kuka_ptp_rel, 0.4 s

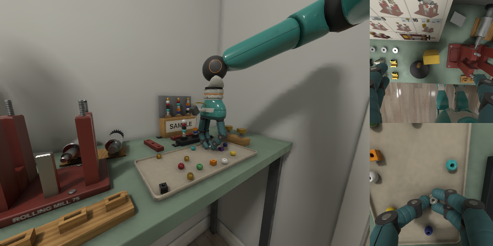R joints 123 96 -108 119 95 -67 45, 439 -340 800, 0 0 -100, 100 2 0, 1, tips 0 -10 144, 12 9 146, -12 7 146. L joints 151 73 -97 89 -60 100 -43, 509 225 1079, 0 0 -100, 0 -100 0, 126, tips 0 75 145, 12 -74 147, -12 -74 147. Torso joints 366. Base. Head -34 10. Camera 170 -52 944, 81 -55 -18, -56 -83 0

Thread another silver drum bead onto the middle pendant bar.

R: PTP_REL {A1 1.48, A2 0.83, A3 1.44, A4 -0.11, A5 1.69, A6 -2.61, A7 -0.75}
R: GRIP(0.0)
L: PTP_REL {A1 0.03, A2 0.10, A3 0.01, A4 0.13, A5 0.01, A6 -0.01, A7 0.04}
